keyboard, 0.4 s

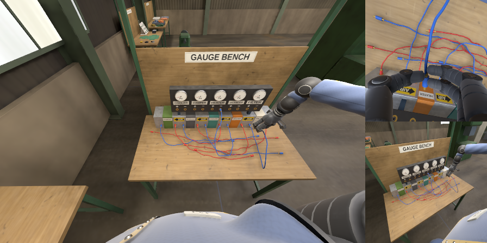R 529 651 532, -5 98 17, -97 -1 -24, 4, tips 0 -14 159, 15 11 160, -15 14 161. Base. Camera 884, 0 73 68, 100 1 0

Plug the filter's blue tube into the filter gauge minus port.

> d27 r4 w72 e8 x4 thumb 0 4 -3 index 0 -3 -2 middle 0 -4 -2
